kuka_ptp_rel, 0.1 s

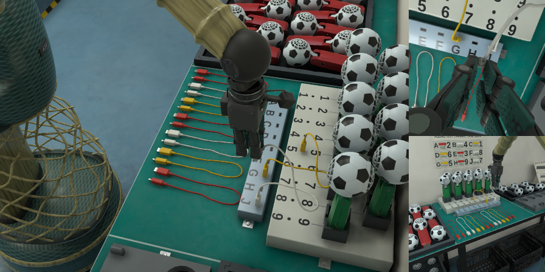R joints 141 -5 -31 87 28 -60 -23, 804 -435 185, 6 2 -100, -24 -97 -3, 11. Torso joints 518. Camera 798 -1071 889, -9 68 -73, 100 8 -5

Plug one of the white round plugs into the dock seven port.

PTP_REL {A1 -0.08, A2 0.13, A3 1.12, A4 0.23, A5 1.20, A6 4.47, A7 -0.76}
GRIP(5.4)
